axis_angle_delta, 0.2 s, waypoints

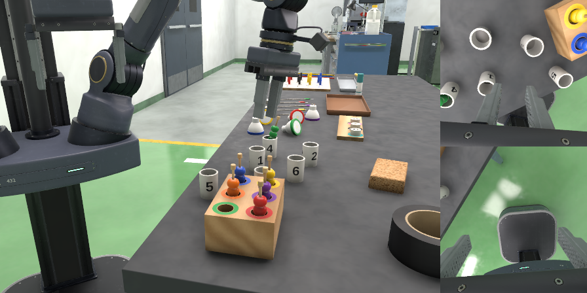R 438 79 237, 0 0 -100, 0 -100 0, 110. L 472 408 149, -1 -16 -99, 31 -94 15, 30. Camera 1066 16 324, -85 42 -33, 44 90 -1

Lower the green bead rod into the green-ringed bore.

right position: 0.0 0.0 0.0; rotation: 0.57 -0.82 -0.06 0.1
left position: -3.4 3.8 0.0; rotation: -0.90 0.12 0.43 2.4
